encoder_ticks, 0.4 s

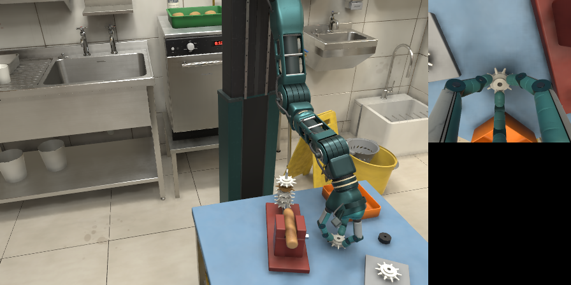R joints 11 17 74 13 -53 159, 539 -72 887, 0 0 -100, -100 -9 0, 28, tips 0 -23 152, 19 11 152, -20 11 152. Torso joints 829. Base. Camera 1061 -639 1591, -80 33 -50, 39 92 -2
2178,2244,2889,2199,1444,3860,28,0,-23,152,19,11,152,-20,11,152,829,0,0,2048

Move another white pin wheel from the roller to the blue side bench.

2179,2236,2952,2191,1393,3873,29,0,-23,152,19,11,152,-19,11,152,830,0,0,2048
